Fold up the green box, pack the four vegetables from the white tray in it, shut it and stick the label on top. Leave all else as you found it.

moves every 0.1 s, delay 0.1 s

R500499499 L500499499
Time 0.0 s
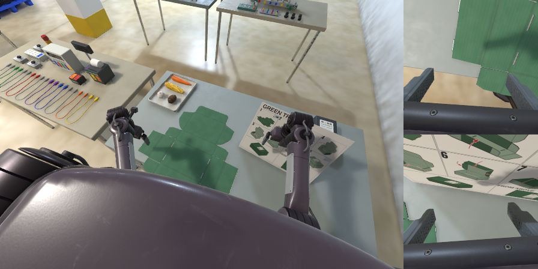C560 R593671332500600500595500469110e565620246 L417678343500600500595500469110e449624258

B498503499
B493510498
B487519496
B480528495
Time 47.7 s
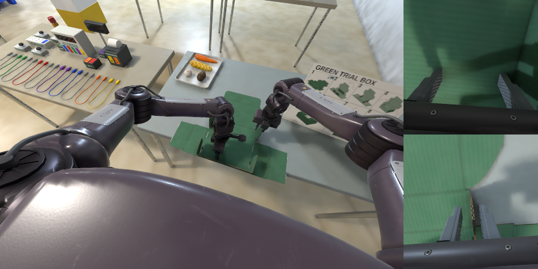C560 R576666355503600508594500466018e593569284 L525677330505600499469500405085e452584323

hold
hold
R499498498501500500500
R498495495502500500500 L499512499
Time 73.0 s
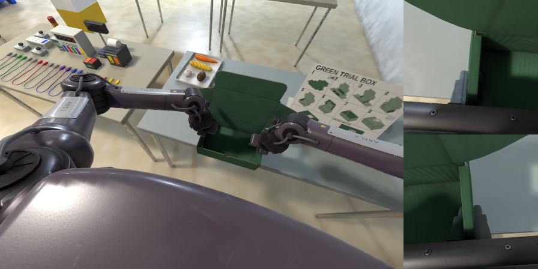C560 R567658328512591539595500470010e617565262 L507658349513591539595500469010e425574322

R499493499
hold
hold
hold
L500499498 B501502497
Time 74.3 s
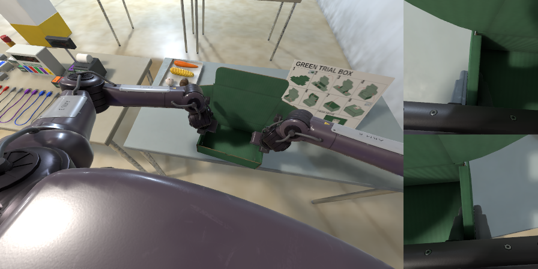C560 R567654329512591538595500470010e618564263 L507655349513591538595500469010e425573323

B537543425
B538544424
B538543424
B536542427
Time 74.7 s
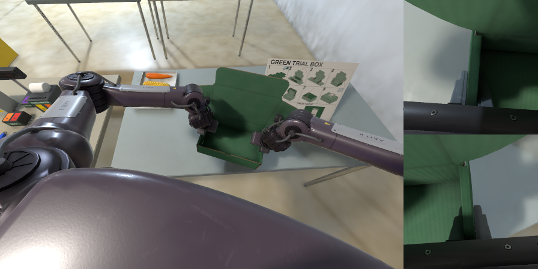C560 R567654329512591538595500470010e617564262 L507654349513591538595500469010e426573328

B534540431
B531537437
B527532444
B523528452
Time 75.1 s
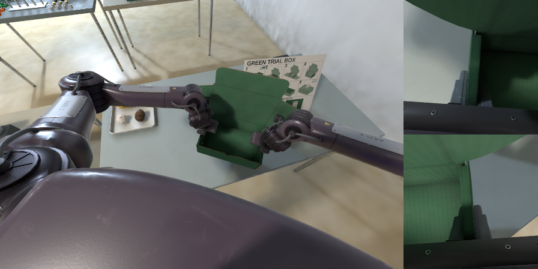C560 R568655328512592538595500470010e618564261 L507655348513592538595500469010e425573322

R500499498 B518522462
B513516473
B507510484
hold
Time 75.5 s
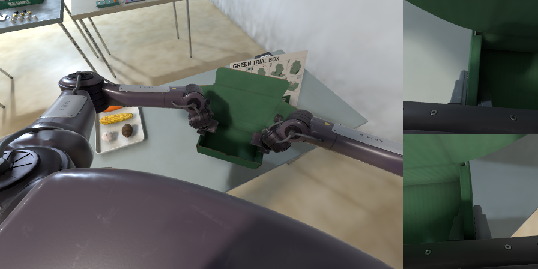C560 R567655328512592538595500470010e618564261 L507655348513592538595500469010e425573321

hold
hold
hold
hold
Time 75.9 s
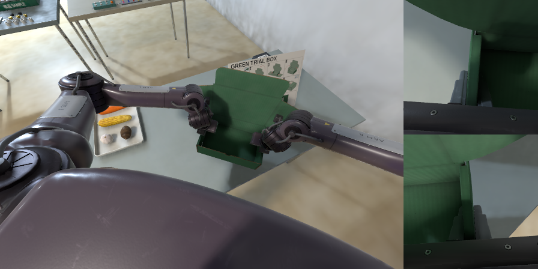C560 R567654328512591539595500470010e618564262 L507654348513591539595500469010e425573323

hold
hold
hold
hold
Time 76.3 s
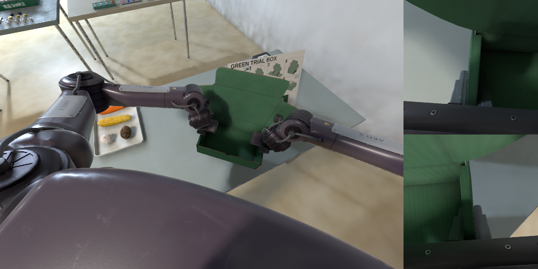C560 R567655328512592538595500470010e618564262 L507655348513591538595500469010e425573322

hold
R500500499500500500500 L500500499500500500500
R500506499e499507501 L500506499e501507500
R499514499e499515501 L499514499e501515500
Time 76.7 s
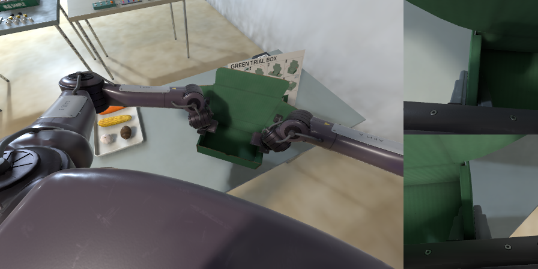C560 R567655328512592538595500470010e617564262 L507655348513591538595500469010e425573322

R499520499e499521501 L499520499e501520500
R500524500e499522501 L500524500e501522500
R500522500e499521501 L500522499e502521500
R500518499e499520501 L500518499e501519501
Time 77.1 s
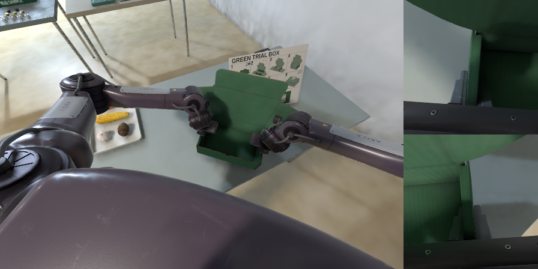C560 R567656328512592538595500470010e617565262 L507656349513592538595500469010e425574322

R500516498e499519501 L500516499e501519501
R499513498e500517501 L500513499e501518501
Re500510501 Le501510502
hold
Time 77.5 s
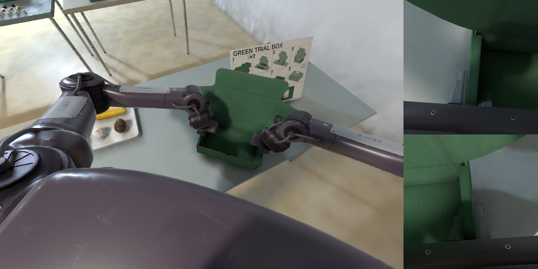C560 R567655328512592538595500470010e617564262 L507655348513592538595500469010e425573322

hold
L499500498
hold
R499500500500500500490 L499500499500500500490
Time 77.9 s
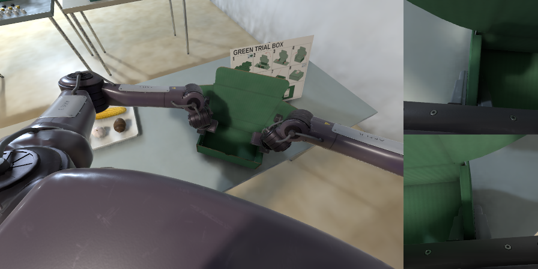C560 R567654328512592538595500470010e617564262 L507654349513591538595500469010e425573322

R494500504500499500500 L494500501500499500500
R487499508500498500500 L486499504500498500500
R475499516500497500500 L474499508500497500500
R465499523500495500500 L464499512500496500500
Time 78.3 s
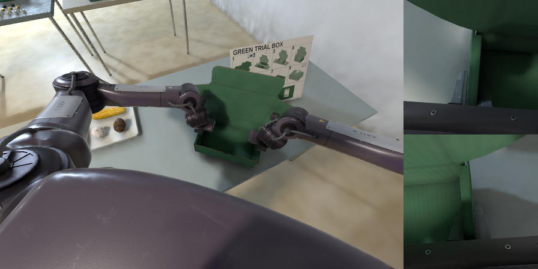C560 R564655330511592538596500471010e615564265 L504654350512592538596500470009e422573322

R460499527501494500500e469503531 L458499515500495500500
R458499527501494500500e465502531 L457499515500494500500
R458498527501494500500e464503528 L457499514500494500500
R458498527501494500500e463504525 L457498515500494500500
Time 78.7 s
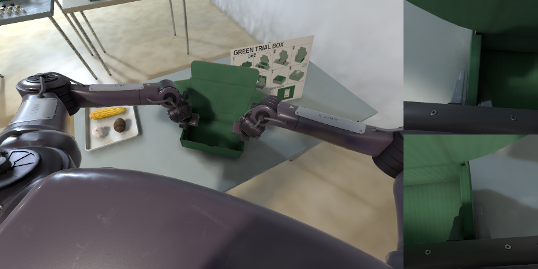C560 R546655343508592539598499480009e603566277 L484655357509592539598500479009e409569315

R458499527501494500500e461503523 L458498515500494500500
R459499527501494500500e460502520 L458499515500494500500
R462499526501494501500e462502516 L461499514500494500500
R467501522501495501500e465503512 L466501512500495500500
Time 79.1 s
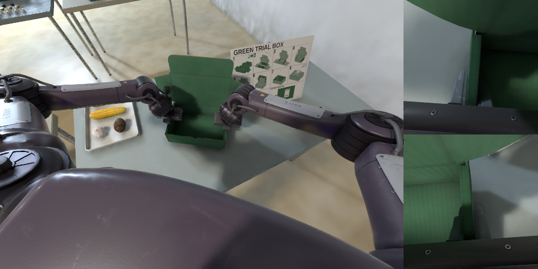C560 R530655354506592540599499488009e586567287 L467655363506591540599500487009e398564307

R478504514501496500500 L478504507500497500500
R489507507 L489506503500498500500
R496507502 L497506501
R500505500501500500519 L500504500500500500519
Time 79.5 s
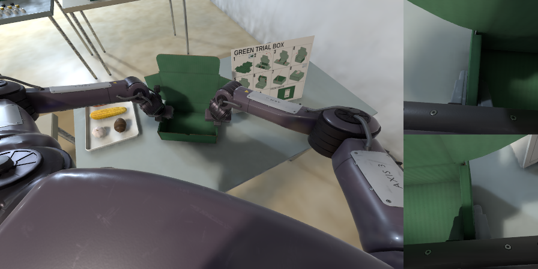C560 R520657361503592539600499493009e575569291 L456657367503592540600500493009e394563303

R500503499502500500500 L501503500
R500503499 L501503500
L501502500502500500500
hold
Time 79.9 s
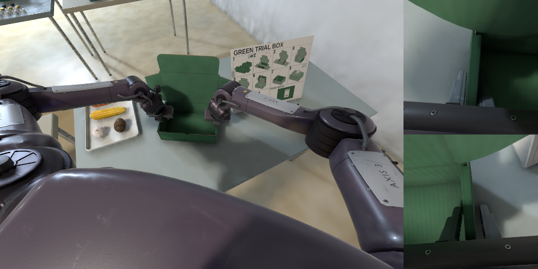C560 R519658362503592539600500493028e574569291 L456658367503592539600500492020e394563304

hold
hold
L500502498
hold
hold
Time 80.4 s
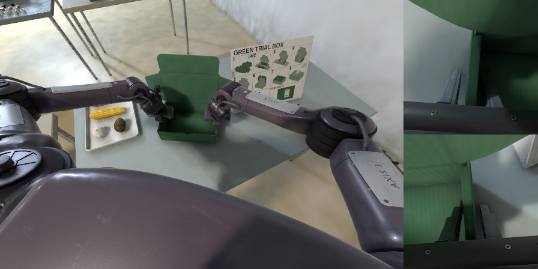C560 R519658362503592540600500494028e574569291 L456658367504592540600499493028e394563304

R501496495 L499495495
R501489492 L499486491
R502476489 L500472487
R502465484501499500522e513484500 L498461483501501500540
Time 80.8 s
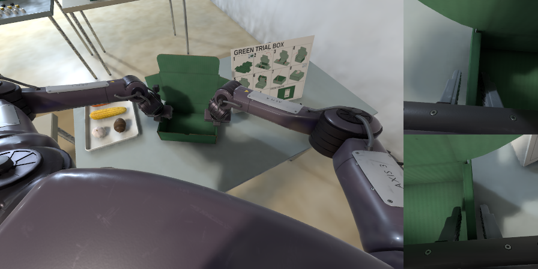C560 R519654359503592540600500493028e576569290 L456654364503592540600500492028e393562302

R504462480501497500500e519482498 L490458482499504501540
R508464478502493500500e523482495 L480461484497509503540
R518471476504483499500e543486484 L464469490495516505540
R529477474506474499500e560488470 L450477496493523506531
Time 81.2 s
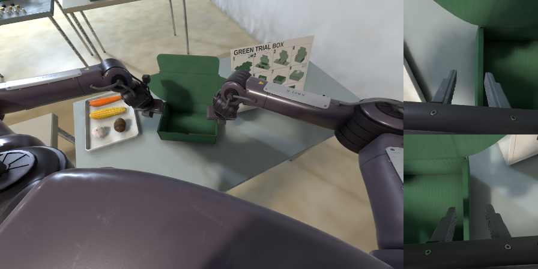C560 R521640352500591542600500499043e585561289 L451638359505592538599501486042e386555294

R537481470507468500500e566486456 L444487502493526506500
R540483467507464500500 L442497507493527507500
R539484468508464499500 L440504512492528507500
R535485471508467499500 L439509515492529507500
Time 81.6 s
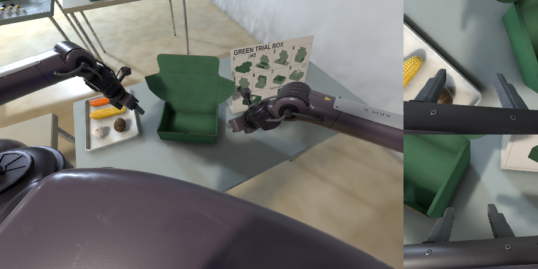C560 R535631340480586547590497544050e613555271 L427632359508596526586507450073e380550282

R526489478506475500500 L438511515492529508500
R516493486504484500500 L438511515492529508500
R508497493502492500500 L440510515493528507500
L445509514493526507500e519508532
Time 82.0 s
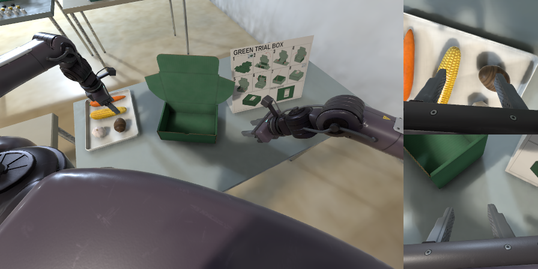C560 R547626330463582544566490575050e626553250 L396637367505600508551505414073e383552289

L459506510495519506500e518505528
L475502506497512504500e514501521
R502500498500500500500 L488500501499506503500e508503510
R501499498 L497498500e503502506
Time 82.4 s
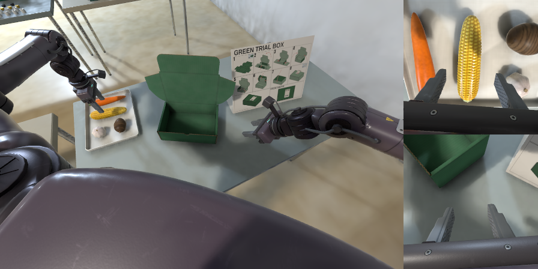C560 R548626330462582543565490575050e627553248 L381640370501600501529500404073e389554299

hold
hold
hold
hold
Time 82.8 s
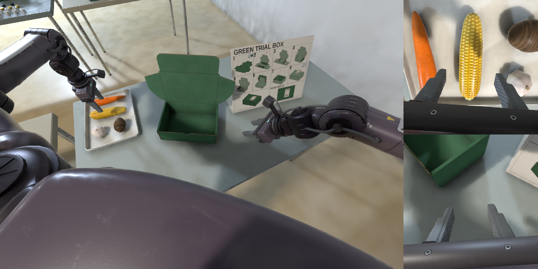C560 R548626330462582543565490575050e627553249 L380639371500600501527501404073e389554300

R502500498
L501498498
hold
hold
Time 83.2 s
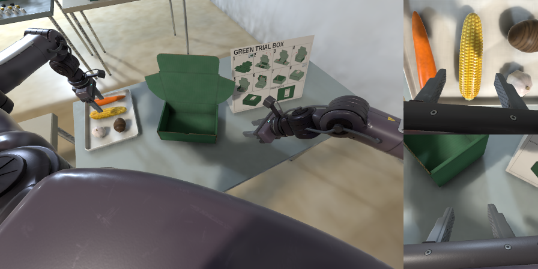C560 R548626330462582543565490575050e627553248 L380639371500600501527501404073e389554299

hold
L500505499
L501513499
L501523499500499500500
L501531500500498500500
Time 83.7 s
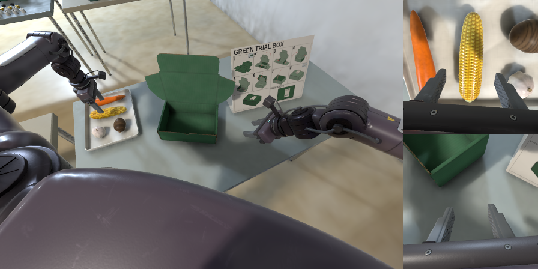C560 R548626330462582543565490575050e627553248 L380642371500600501527501404073e390554300

L501531500
L501525499
R501499498 L500516498
L501508498
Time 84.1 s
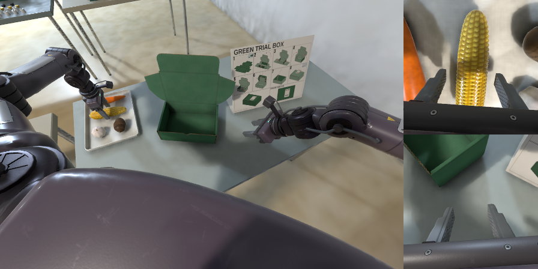C560 R548626330462582543565490575050e627553248 L380656372500600501529501404073e393559303

L501502499
hold
L501499498500499500500
L501499498500499500495
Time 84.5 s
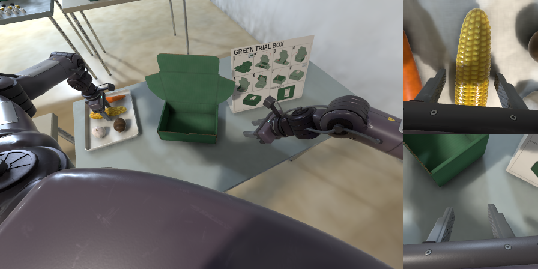C560 R548626330462582543565490575050e627553248 L380658372500600501529501404073e394560304

hold
hold
hold
L500499499500500500495
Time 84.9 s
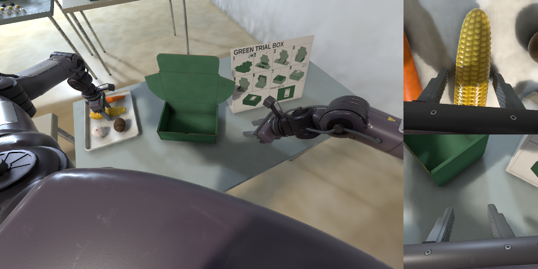C560 R548626330462582543565490575050e627553248 L380658372500600501530501405068e394560304

hold
L501498498500500500495
L501498498
L501499499501500501495
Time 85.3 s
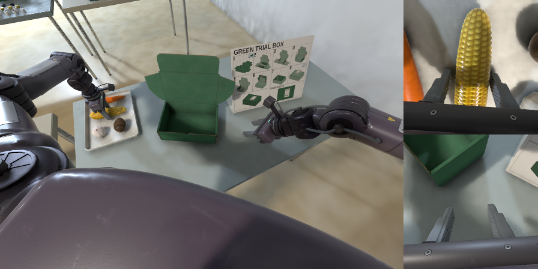C560 R548626330462582543565490575050e627553248 L380658372500600500530500405058e394560304

L501499499
L501499498500500500495
hold
L501498499500500500495
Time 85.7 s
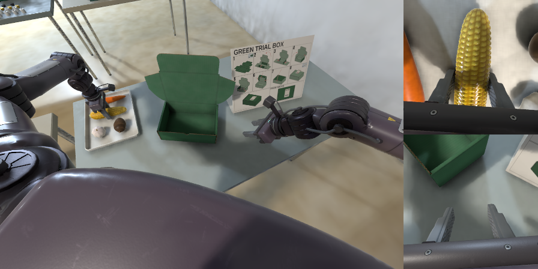C560 R548626330462582543565490575050e627553248 L380658372499600501530501405048e393560303

hold
L501498498500500500495
hold
hold
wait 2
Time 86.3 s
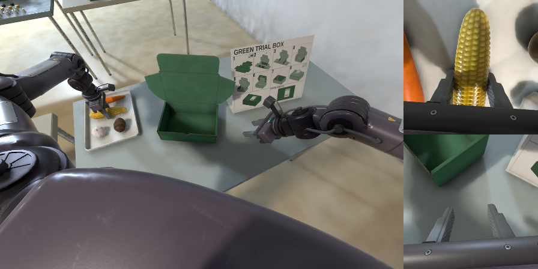C560 R548626330462582543565490575050e627553248 L380658372499600501530501405045e393560303

hold
L500497498
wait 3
L501491498
L501483498
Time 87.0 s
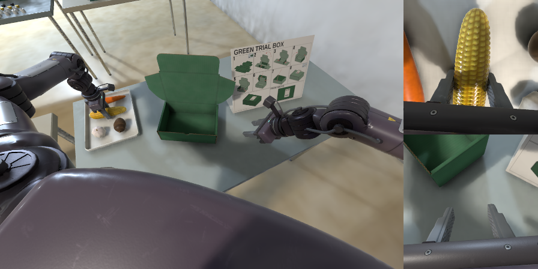C560 R548626330462582543565490575050e627553248 L380658371499600501530501405045e393560303

L503470498
L508458497500501500500
L517454493499503500500
L529458489498505500500
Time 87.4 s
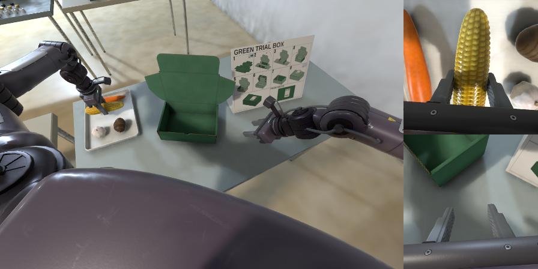C560 R548626330462582543565490575050e627553248 L382646371499600501529501404045e390556300

L543470486497506500500e496486497
L554482483497507499500e499484500
Re499498504 L559490480497507499500e502487503
L561493479497506499500e505490506
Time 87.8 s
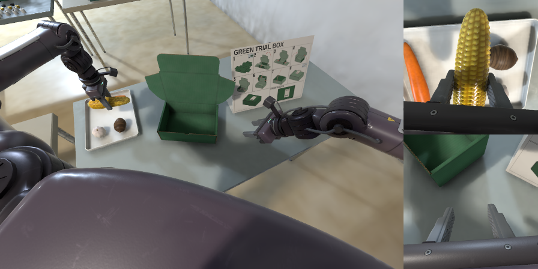C560 R548626330462582543565490575050e627553248 L396634367499600498522498403045e388550297

L561493480498505500500e508492510
L561493480498505500500e510491514
L562494480498505499500e516486519
L563496481497505499500e522484525
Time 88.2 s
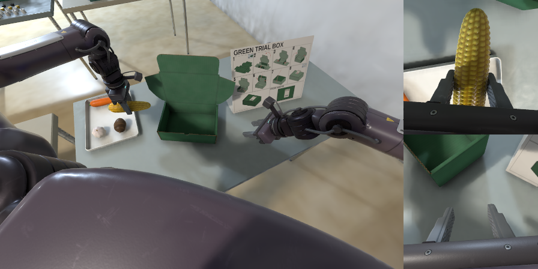C560 R548626330462582543565490575050e627553248 L425631358499600495512495401045e390546300

L562498484497505499500e529482529
L562500486497506500500e534484531
L563501487498506500500e538490531
L563502487498506499500e542496530
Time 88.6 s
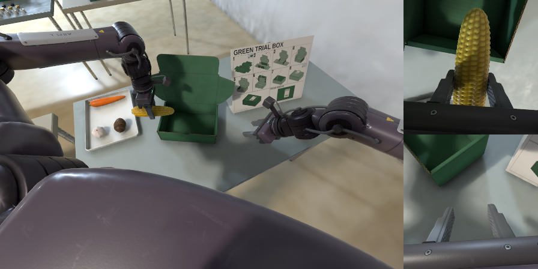C560 R548626330462582543565490575050e627553248 L452630351499600490504491401045e401539311

L561502487498506499500e543498527
L556501488498506499500e547491523
L542500490498505499500e539491516
L526499494e524496509
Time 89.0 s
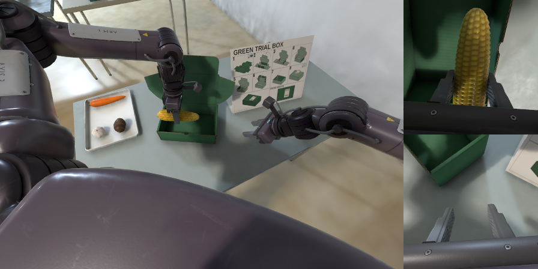C560 R548626330462582543565490575050e626553248 L479632346498599487495487401045e419536323

L511500497500501499500
hold
hold
hold
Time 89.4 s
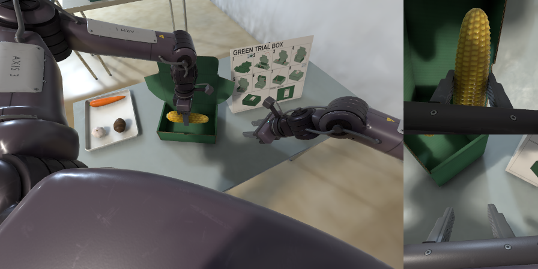C560 R548626330462582543565490575050e626553248 L486633345499599486492486401045e424535325

L500498499
hold
hold
L499499500
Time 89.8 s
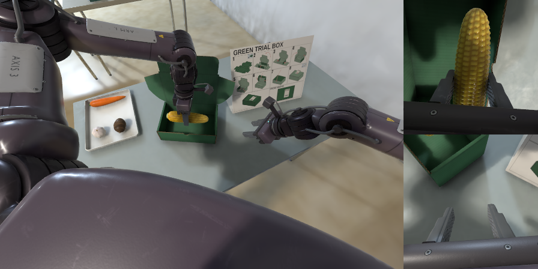C560 R548626330462582543565490575050e626553248 L486633345499599486492486401045e424535325

hold
L499499499
hold
hold
L500504499
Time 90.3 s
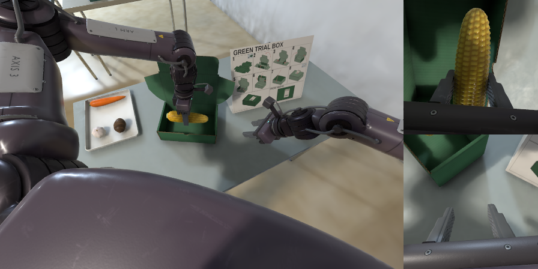C560 R548626330462582543565490575050e626553248 L486633345499599486492486401045e424535325

L500512498
L499524497
L499532497
L500534497500500500500
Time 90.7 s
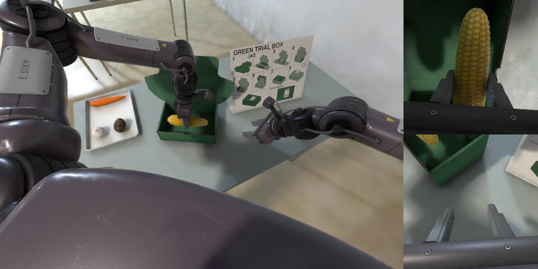C560 R548626330462582543565490575050e626553248 L485641344499599486493486401045e425538326

L500531496
L499526495e509513503
L499520496e507507503
L500512497e506505502
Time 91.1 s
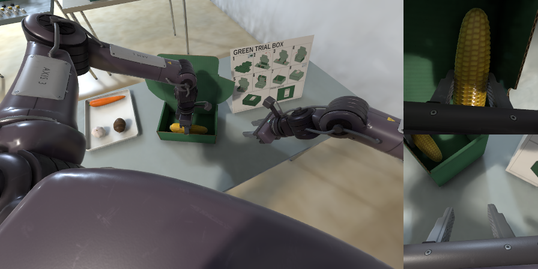C560 R548626330462582543565490575050e626552248 L485654343499599486493486401045e428545327

L500507498500500500513
L499503499
hold
hold
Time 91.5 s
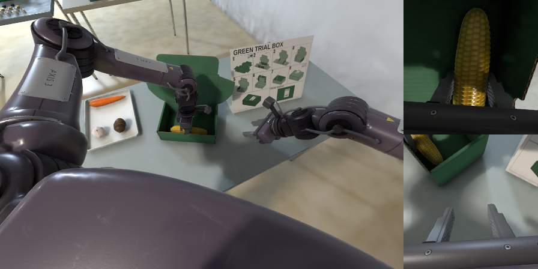C560 R548626330462582543565490575050e626553248 L485658343499599486493486401045e429547328

hold
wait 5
L499500498
hold
hold
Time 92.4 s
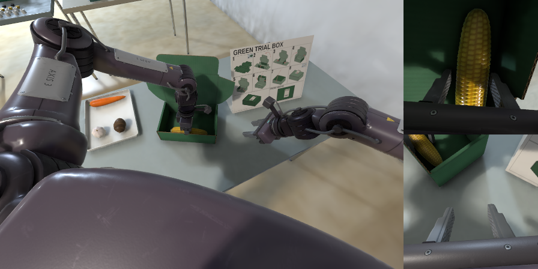C560 R548626330462582543565490575050e626553248 L485657343499599486493486401058e429547328

hold
L499494500
L499487501
L500474502
L500463503
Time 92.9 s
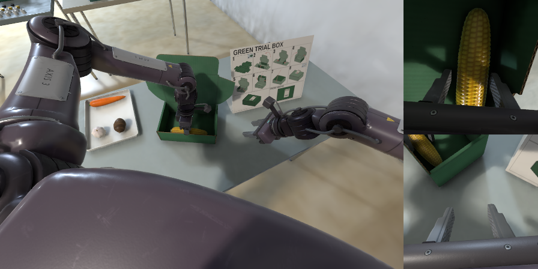C560 R548626330462582543565490575050e626553248 L485656343498599486493486401058e428546328

L494458504501499500500
L486459504501498500500
L470469507502497501500e474483487
L454481509503495501500
